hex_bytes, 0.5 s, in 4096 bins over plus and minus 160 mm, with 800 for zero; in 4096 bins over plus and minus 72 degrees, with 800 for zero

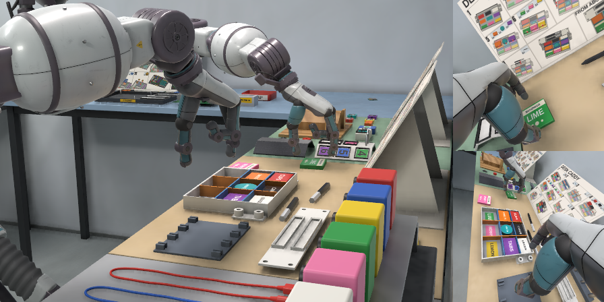R -36 265 1100, -6 99 11, 82 -1 58, 50, tips 21 10 154, 21 106 155, 8 54 93. L 214 362 1518, 2 100 0, -96 2 29, 43, tips 21 -15 153, 21 -101 155, 9 -54 93. Base. Camera 406, 0 23 97, 100 2 0

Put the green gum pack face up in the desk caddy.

5183336617F17589B9945800800800800800800800800800800800800800800800A3B800800800800800800800800800800800800
